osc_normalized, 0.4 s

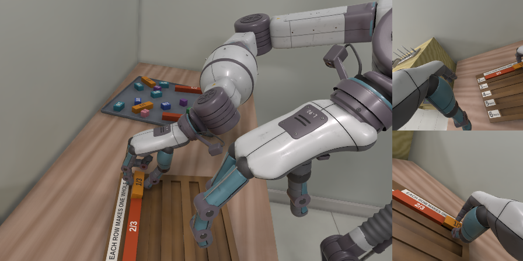R 790 -76 50, 21 -1 -98, 97 -7 21, 9, tips 21 38 153, 23 80 155, 9 55 87. L 650 233 262, 0 0 -100, -98 -18 0, 119, tips 22 14 152, 30 -130 154, 6 -130 154. Base. Camera 799 489 543, -19 -84 -51, -98 15 13

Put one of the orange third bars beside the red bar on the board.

[-0.016, 0.007, -0.037, 0.000, 0.000, 0.000, 0.92, 0.003, -0.008, -0.003, 0.001, 0.009, 0.005, 0.000, 0.001, 0.009, 0.000, 0.000, 0.000, 0.000, 0.000, 0.000, -1.00, 0.000, 0.000, 0.000, 0.000, 0.000, 0.000, 0.000, 0.000, 0.000, 0.000, 0.000, 0.000]
